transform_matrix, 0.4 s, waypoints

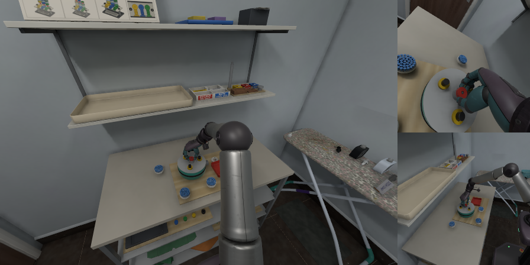R 633 -58 114, 0 -1 -100, 42 91 -1, 20, tips 15 30 124, 23 65 125, 6 64 124, -10 42 56, -22 41 51. Base. Camera 25 121 741, 77 -29 -57, -35 -94 0
matrix: -0.909 0.416 0.005 0.633 0.416 0.909 -0.013 -0.058 -0.009 -0.010 -1.000 0.114; gripper: 0.020; thumb: 0.015 0.030 0.124; index: 0.023 0.065 0.125; middle: 0.006 0.064 0.124; ring: -0.010 0.042 0.056; little: -0.022 0.041 0.051
base: 0.000 0.000 0.000

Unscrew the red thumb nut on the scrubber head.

matrix: -0.951 -0.310 -0.005 0.633 -0.310 0.951 0.002 -0.059 0.004 0.004 -1.000 0.113; gripper: 0.007; thumb: 0.016 0.031 0.124; index: 0.024 0.065 0.125; ring: -0.011 0.042 0.057; little: -0.021 0.041 0.051
base: -0.001 0.000 0.001
